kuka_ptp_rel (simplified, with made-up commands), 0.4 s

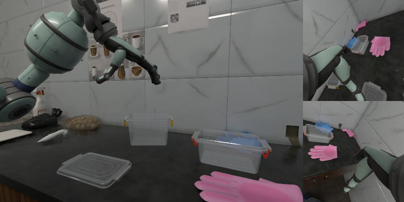R joints 120 9 -94 110 -99 87 -78, 447 77 1151, 0 0 -100, 100 0 0, 96, tips 15 -12 123, 21 106 124, 4 106 125, -13 107 122. L joints 5 65 36 127 72 -103 22, 398 456 1122, 0 0 -100, -100 -4 0, 96, tips 15 36 106, 21 -129 107, 4 -131 108, -13 -130 104. Torso joints 424. Camera 298 60 1117, 38 92 -9, 93 -38 -1

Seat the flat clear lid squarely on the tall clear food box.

R: PTP_REL {A1 -0.02, A2 0.11, A3 0.00, A4 -0.05, A5 0.01, A6 -0.04, A7 -0.14}
L: PTP_REL {A1 -19.25, A2 -6.92, A3 11.99, A4 6.07, A5 -10.49, A6 1.20, A7 7.54}
